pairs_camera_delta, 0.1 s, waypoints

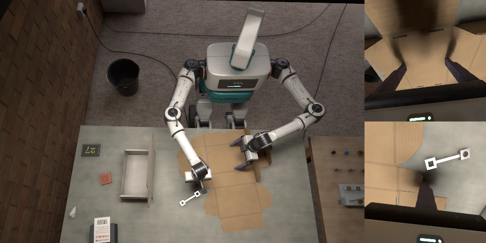R 75 321 1497, -1 39 92, -99 11 -6, 0. L 292 195 1547, -38 40 83, 12 92 -38, 120. Base. Camera 1518, 1 -39 -92

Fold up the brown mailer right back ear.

R: position x=+12 y=-10 z=-23 rotation rx=+0.3 ry=+0.6 rz=-0.5 | L: position x=-1 y=+5 z=+12 rotation rx=+0.3 ry=+0.6 rz=+0.1 | base forward=+0 left=+0 turn_left=+0.0
